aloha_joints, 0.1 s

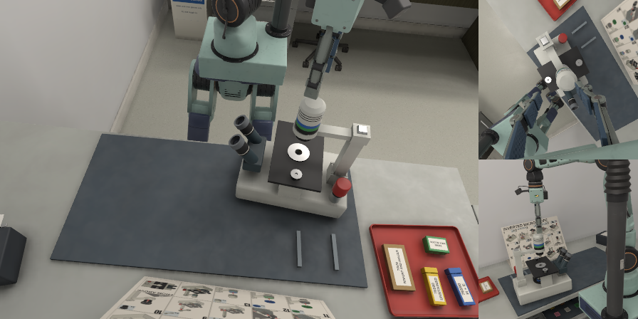R joints -64 2 -39 96 3 81 -44, 386 189 379, 0 4 -100, 94 -35 -1, 73. Torso joints 357. Base. Camera 862 56 767, -56 -1 -83, -9 99 5
[-1.121, 0.032, -0.675, 1.676, 0.056, 1.418, -0.774, 0.53, 0.357, 0.000, 0.000, 0.000]

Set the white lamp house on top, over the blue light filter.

[-1.174, -0.116, -0.589, 1.783, -0.033, 1.427, -0.617, 0.58, 0.357, 0.000, 0.000, 0.000]
